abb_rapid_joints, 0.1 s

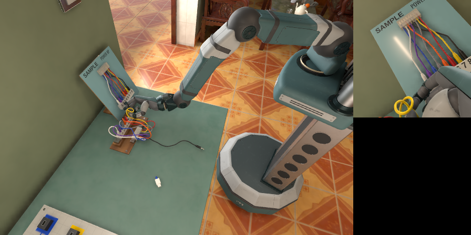R joints -43 72 83 -56 81, 584 535 65, 16 96 -22, 99 -16 2, 0, tips 17 37 105, 19 54 107, 6 44 65. Torso joints 629. Base. Camera 116 841 704, 36 -51 -78, -81 -59 1
MoveAbsJ [-42.9,72.1,83.2,-55.8,81.1], vmax, fine, tool0;
g_MoveTo 0.0;
Set_thumb [17.2,37.2,105.5];
Set_index [18.9,53.8,107.3];
Set_middle [6.3,43.8,64.7];
Set_torso [629.3];
Set_base [0.0,0.0,0.0];

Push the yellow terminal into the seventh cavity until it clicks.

MoveAbsJ [-42.9,72.3,83.0,-55.8,81.1], vmax, fine, tool0;
Set_thumb [18.6,49.1,99.4];
Set_index [21.7,42.7,100.0];
Set_middle [6.3,44.8,62.9];
